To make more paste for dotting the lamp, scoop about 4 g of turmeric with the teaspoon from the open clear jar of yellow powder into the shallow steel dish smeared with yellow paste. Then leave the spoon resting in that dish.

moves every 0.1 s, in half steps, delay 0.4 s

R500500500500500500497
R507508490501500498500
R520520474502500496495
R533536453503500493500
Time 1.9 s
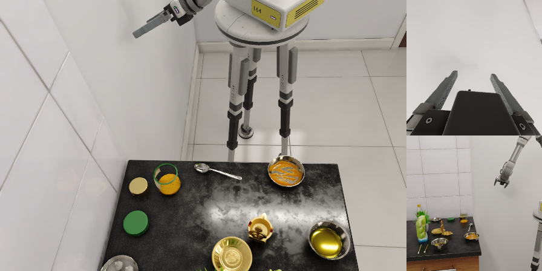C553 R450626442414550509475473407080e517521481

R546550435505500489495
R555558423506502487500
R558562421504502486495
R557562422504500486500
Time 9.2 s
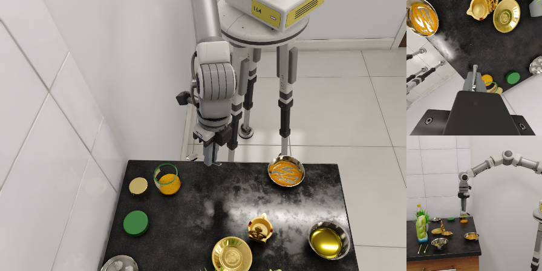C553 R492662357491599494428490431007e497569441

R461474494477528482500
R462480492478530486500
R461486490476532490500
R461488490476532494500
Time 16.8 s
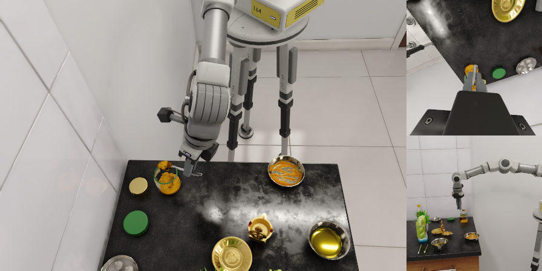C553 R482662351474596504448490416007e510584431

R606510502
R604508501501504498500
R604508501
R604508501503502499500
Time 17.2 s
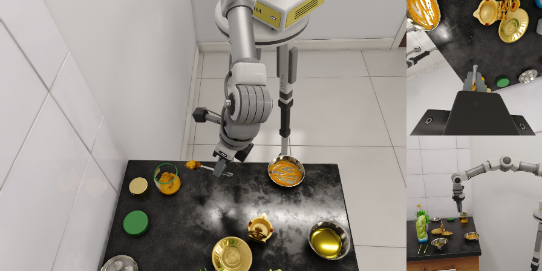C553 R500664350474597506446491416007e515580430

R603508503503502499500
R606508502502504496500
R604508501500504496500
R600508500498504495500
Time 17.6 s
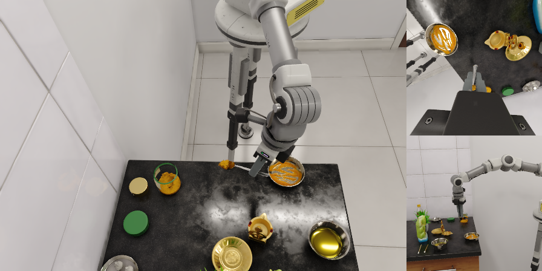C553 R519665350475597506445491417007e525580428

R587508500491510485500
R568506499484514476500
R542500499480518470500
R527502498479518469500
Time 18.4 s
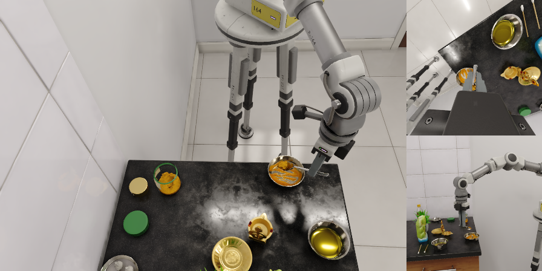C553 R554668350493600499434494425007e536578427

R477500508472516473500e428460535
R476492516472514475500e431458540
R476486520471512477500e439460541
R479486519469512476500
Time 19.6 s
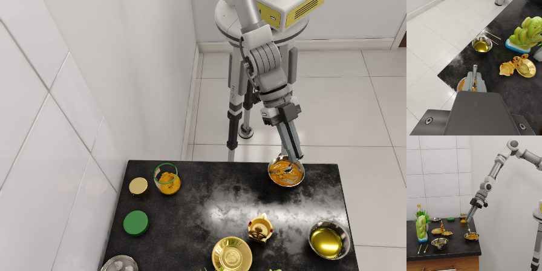C553 R545665357529575441411500455007e504554447

R389472494502514501500
R383480493500508500500
R381484492500508500500
R381484492500508500500
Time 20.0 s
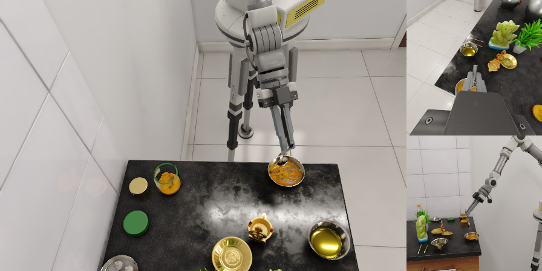C553 R536654358517572432403500476007e516542451

R383484493500508500500
R381486494498506499500
R379486493498508499500
R379486492499508502500
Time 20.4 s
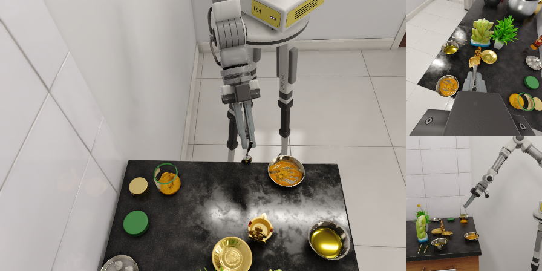C553 R513650357512572432401500483007e502542458

R382488491498512504500
R387494490499516506500
R402498490499520506500
R423500491499518506500
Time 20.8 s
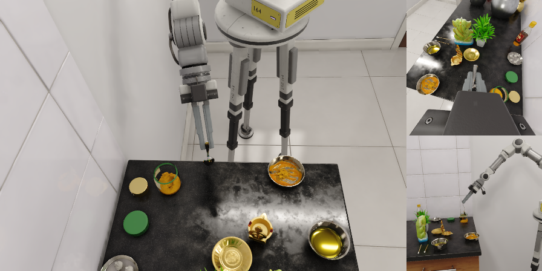C553 R489647356508572431401500488007e485548467

R451500492498514504500
R472500494498508504500
R490500498
hold
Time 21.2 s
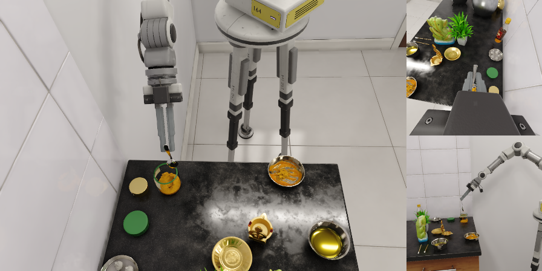C553 R468646355498572431400497499007e478553470

hold
R500500500
hold
R500514500500500504500
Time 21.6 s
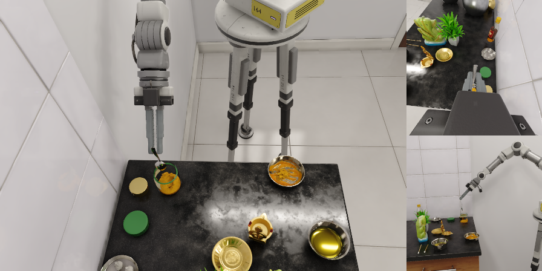C553 R463646354493571430400495504007e479552468

R504538500498502510500
R509564499496504515500
R508580501493504521500
R506580501493502525500
R504572500493500527500
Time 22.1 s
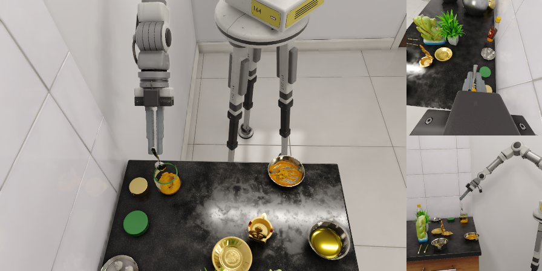C553 R463648354492571430400493504007e480552467

R504558500494500524500
R502542501497500518500
R500528500503504512500
R498516499512508507500
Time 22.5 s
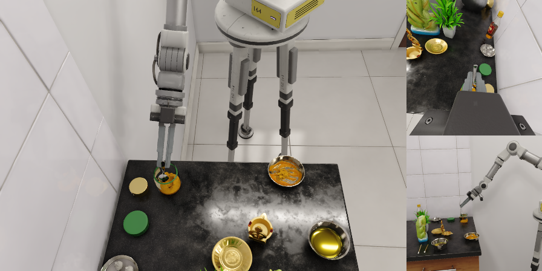C553 R465663354482566428402479505007e494554453

R499508497522508505500
R499506497528504501500
R500508500532496496500
R498508504533486490500
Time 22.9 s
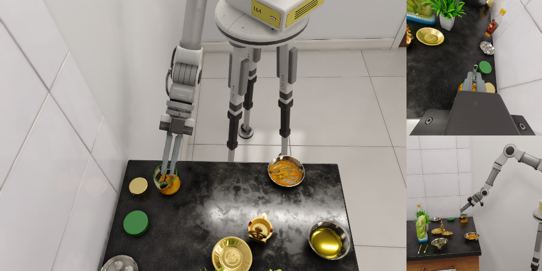C553 R465671354473564428406468507007e505560442

R498506506530478485500
R498504504527472483500
R502502501522470484500
R502502501520472485500
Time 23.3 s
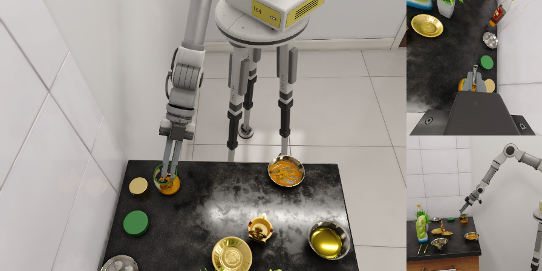C553 R465673354473577441405468501007e509560441

R501502503517478486500
R501502503513484490500
R503500499509488493500
R504498495511488496500
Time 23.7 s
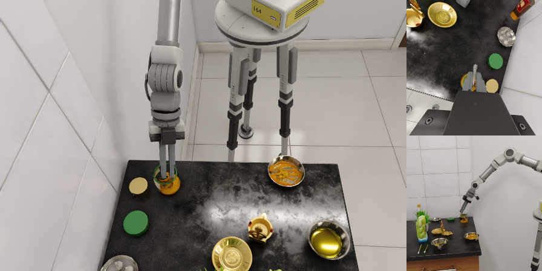C553 R465673354490587452404478481007e489565449

R505494493514486497500
R508492492518482499500
R510492491521478502500
R513492490524476506500
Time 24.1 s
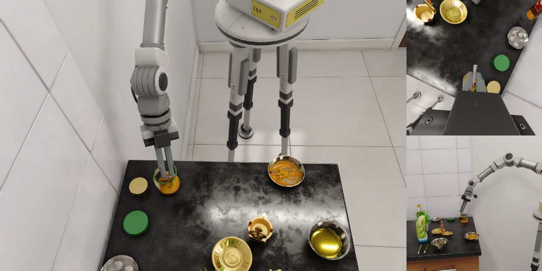C553 R465674354503592461407489466007e481572452

R517492492524474510500
R518492493523472517500
R519494495522472520500
R521496496518472523500
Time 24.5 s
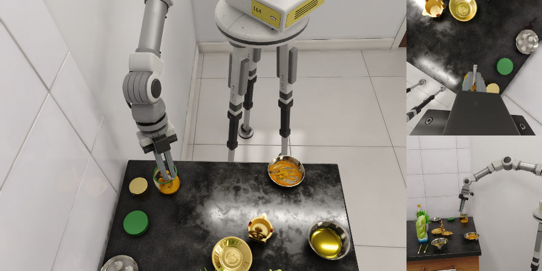C553 R467672353507596472411494455007e483579447

R522498499516472522500
R522498499516472524500
R524494500516472524500
R526490500516472524500
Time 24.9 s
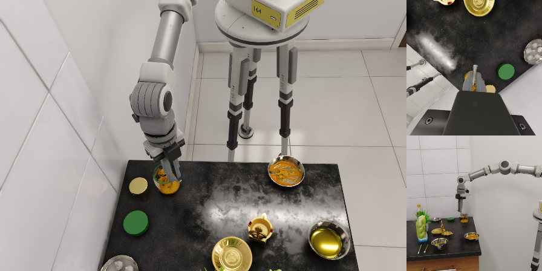C553 R470671351500600490423494436007e493586438

R523478501515476522500
R519464502513480516500
R513460501509486510500
R507472503505492504500
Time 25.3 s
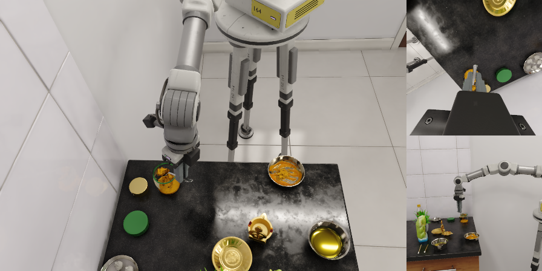C553 R475670351485599500439491422007e502588433

R504486502503496503500
hold
R500498500
hold
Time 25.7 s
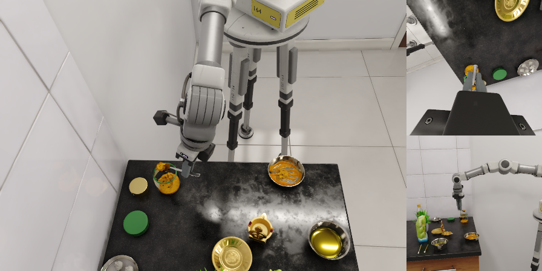C553 R479664351475597505450492414007e509586431

hold
R526502500
R552504501
R584506501501498498500
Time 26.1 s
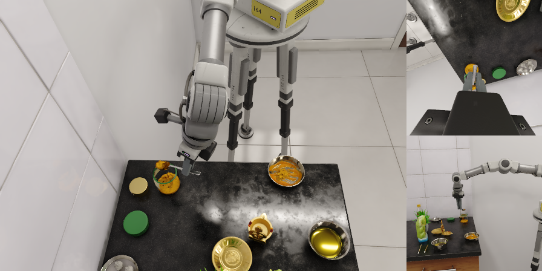C553 R479662352474596506451492413007e510585431

R601508502
R613510501
R615508502503500499500
R612508503
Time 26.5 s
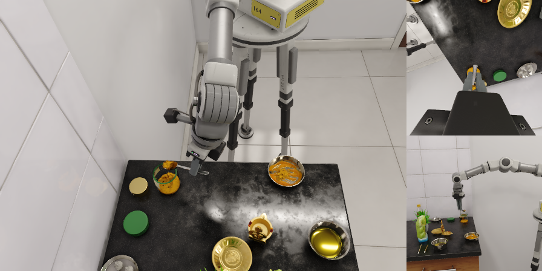C553 R484663351474596506451492413007e511582431

R612510503
R612510503501500498500
R612510503
R612508503501498498500
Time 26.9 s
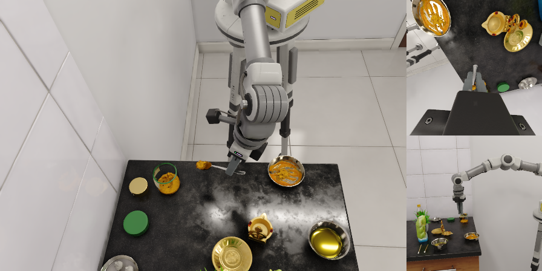C553 R508665351475597506452493413007e520578429

R615508502502498496500
R613508501501500494500
R607508500496500489500
R585506500490500478500
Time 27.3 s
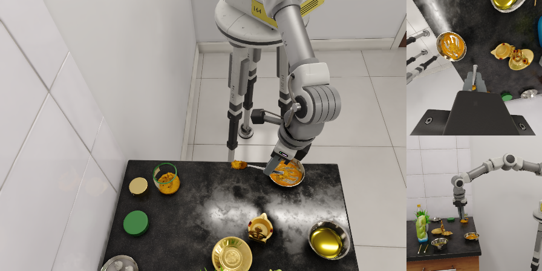C553 R530666351476597507452494413007e531579427

R561502500486498468500e460456511
R534502502484500462500e431450514
R520502504484500462500e420454518
R504504506482500462500
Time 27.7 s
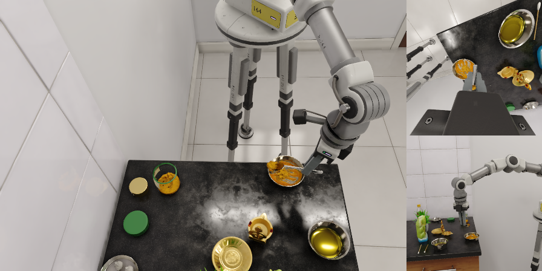C553 R552668351481598505452495412007e542582426

R491506507482498462500
R481502509482500462500
R476498509484500462500
R473492512483500464500
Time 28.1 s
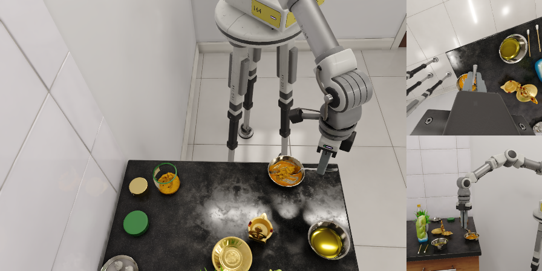C553 R559669352505600494451497413007e532573429

R472490514483500464500
R472486514483500464500
R472484514483500464500
R476484511485500470500
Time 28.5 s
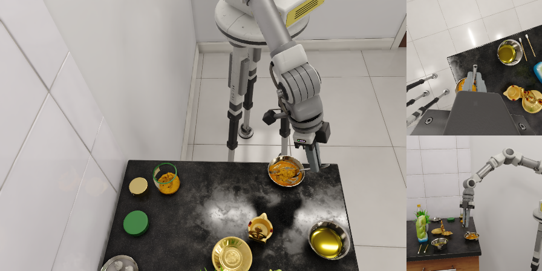C553 R556669353530594481451498413007e512569435

R481484509489498476500
R486486507493498482500
R489488506495500487500
R494492504497500492500
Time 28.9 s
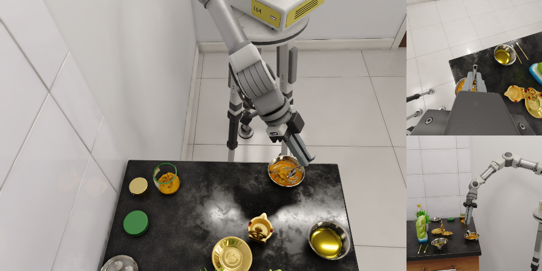C553 R550666356551581470450499413007e491572443

hold
hold
hold
R506504501503500508500
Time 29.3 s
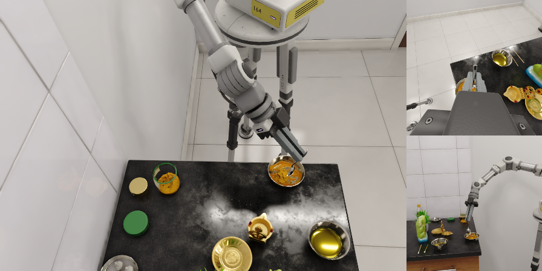C553 R547664358559573466451500413007e480579450

R513506501508502517500
R520508500513502525500
R523508501517502531500
R523510501517502536500
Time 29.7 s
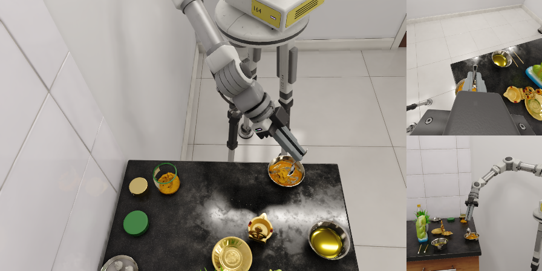C553 R547663358560572466451500413007e479580450

R523512501516504538500
R521516502516504538500
R519520502518504538500
R517524501518502538500
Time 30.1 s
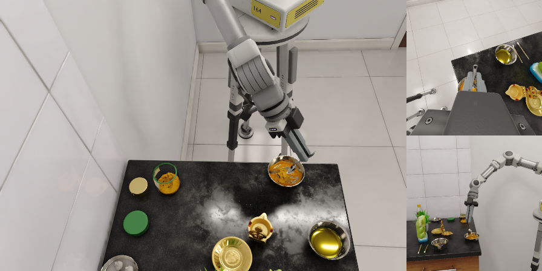C553 R551665358546585473450500413007e491570444

R515528500517502536500
R513532501517502536500
R513534501519502537500
R511536500519502537500
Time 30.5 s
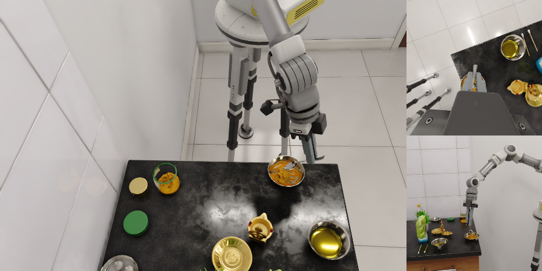C553 R555669358522596484448498414007e512563437

R507538503519502537500
R505538504517502536500
R506536502514500532500
R504532502512500527500
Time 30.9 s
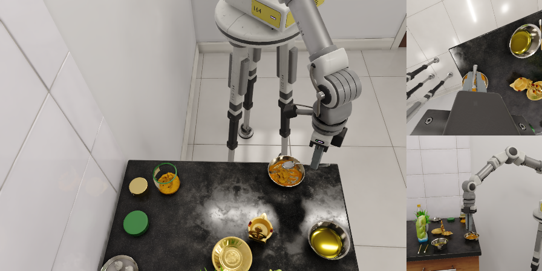C553 R558674358501600495448496415007e530568431

R501528503510502522500
R499526502507502518500
R501526503504500515500
R499520502502498510500
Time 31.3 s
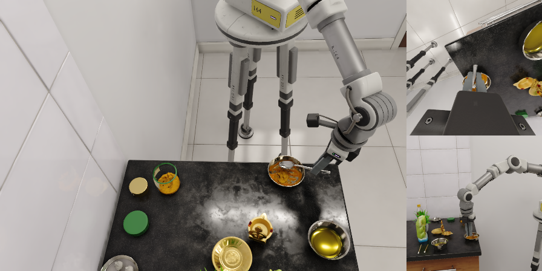C553 R559682359475597509449495414007e547583426

R499512502499498506500
R500506500
hold
hold
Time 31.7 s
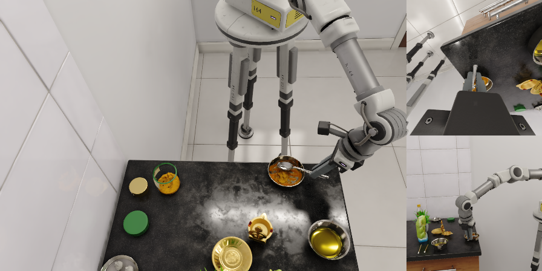C553 R559687359464592514449493414007e555597426

hold
hold
hold
hold
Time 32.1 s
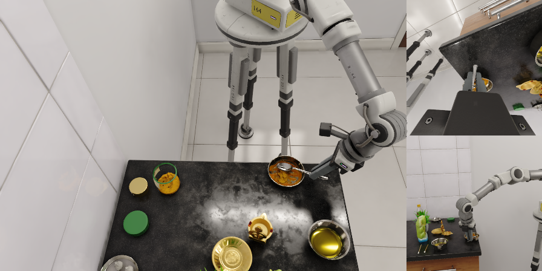C553 R559689359462592513449492414007e557599426

R500500500500500500517
hold
hold
hold
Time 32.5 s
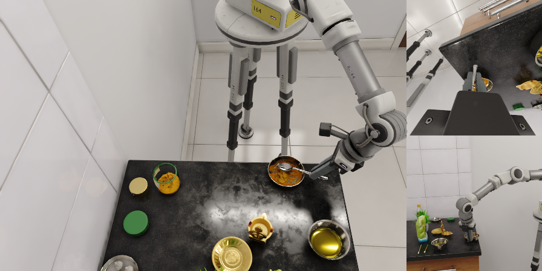C553 R559689359462592513449492414007e557599426

hold
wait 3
R500498500500500500504
R499480502
R500458504500500500510
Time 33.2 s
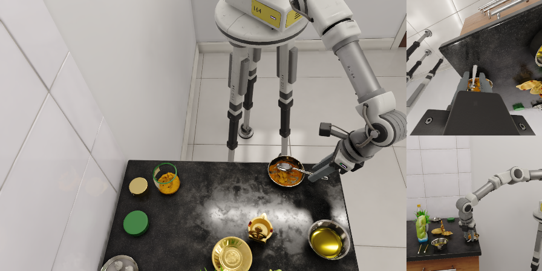C553 R559689359462592513449492414024e557599426

R500434515
R500420530500500500511
R498418545
R499428554500500500506
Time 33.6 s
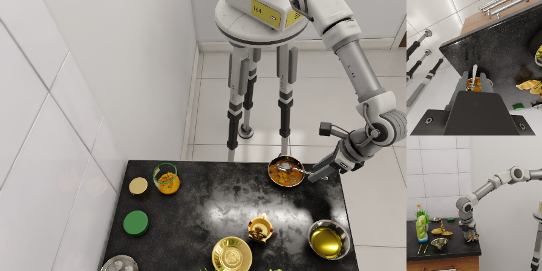C553 R559688359462592513449492414028e557598426

R498444549e477420523
R500456539
R498472525
R501486513
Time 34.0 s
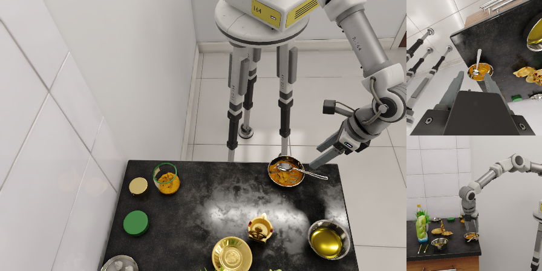C553 R559675363462592513450491414049e553579428

R502496505
R501498503
hold
hold
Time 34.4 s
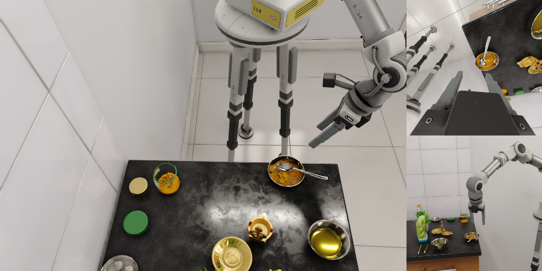C553 R559663373462592512450491414055e550565433

hold
hold
hold
hold
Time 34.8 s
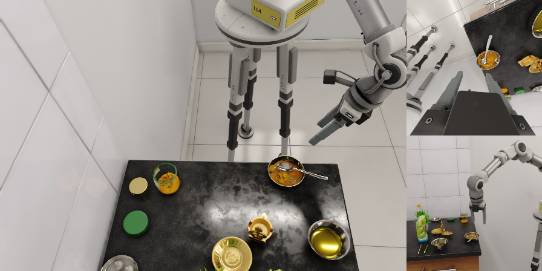C553 R559663373462592513450491414055e550564433

hold
hold
hold
hold
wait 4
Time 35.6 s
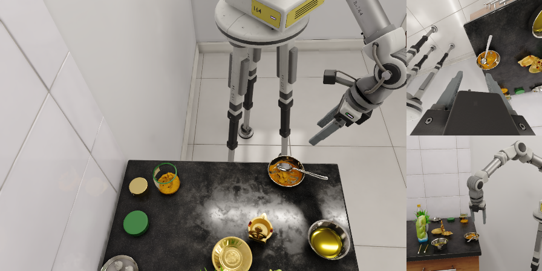C553 R559663373462592513450491414055e550564433

hold
hold
hold
hold
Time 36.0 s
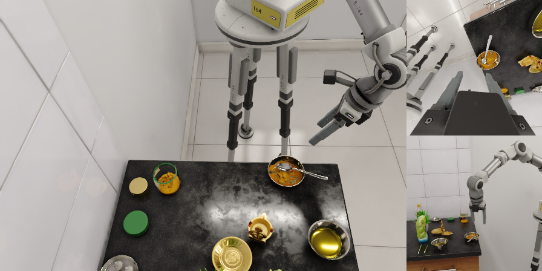C553 R559663373462592513450491414055e550564433

hold
hold
hold
hold
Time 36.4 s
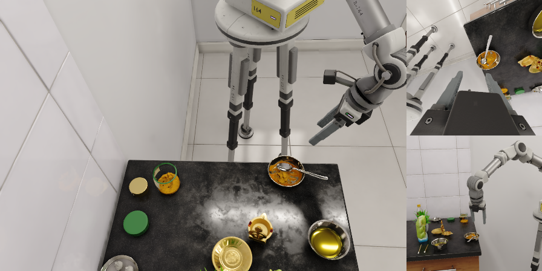C553 R559663373462592513450491414055e550564433

done
